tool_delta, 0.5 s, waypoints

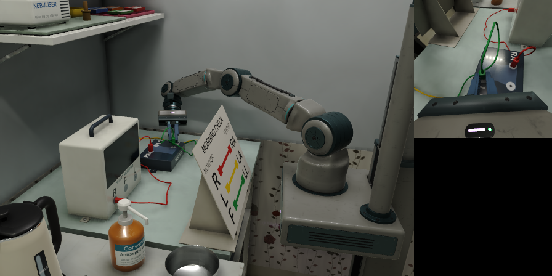R -120 569 1377, 8 63 -77, -99 0 -11, 13. Base. Camera 645, 1 38 93, 100 -2 0

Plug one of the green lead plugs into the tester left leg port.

R489500509500500500487 B500500500
